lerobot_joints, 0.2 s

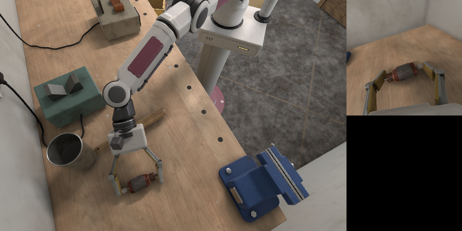R joints 17 75 33 58 50 97, 895 -85 20, 67 47 -57, 57 -82 0, 114. Camera 914 -1 608, -42 -10 -90, -34 94 5
{"j1.pos": 17.4, "j2.pos": 74.7, "j3.pos": 32.5, "j4.pos": 58.3, "j5.pos": 49.8, "j6.pos": 97.0, "grip.pos": 79}

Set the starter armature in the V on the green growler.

{"j1.pos": 17.9, "j2.pos": 66.7, "j3.pos": 44.2, "j4.pos": 61.9, "j5.pos": 46.3, "j6.pos": 94.6, "grip.pos": 72}
